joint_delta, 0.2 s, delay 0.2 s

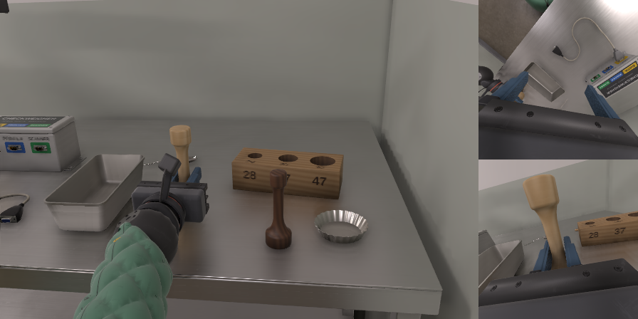R joints 60 30 -83 97 -56 -15 -62, 845 136 76, 59 81 3, 81 -59 0, 23. L joints 100 66 -86 130 -79 97 -115, 573 289 280, 0 0 -100, 0 100 0, 110. Torso joints 679. Camera 621 -559 396, 39 84 -38, 90 -44 -4

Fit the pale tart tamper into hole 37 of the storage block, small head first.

R613517431545620457473477 L500500500500501500500500
